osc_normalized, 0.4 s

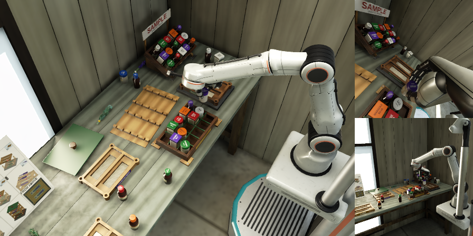R 586 15 165, 2 -10 -99, 9 -99 11, 32, tips 21 40 176, 34 93 178, 9 93 178, -14 61 79, -31 60 72. Base. Camera 104 950 1288, 35 -52 -78, -84 -55 -1

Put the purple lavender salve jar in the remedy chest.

[-0.268, 0.449, -0.078, -0.003, -0.010, -0.133, 0.75, 0.000, 0.000, 0.000, 0.000, 0.000, 0.000, 0.000, 0.000, 0.000, 0.000, 0.000, 0.000, 0.000, 0.000, 0.000, 0.000, 0.000, 0.000]
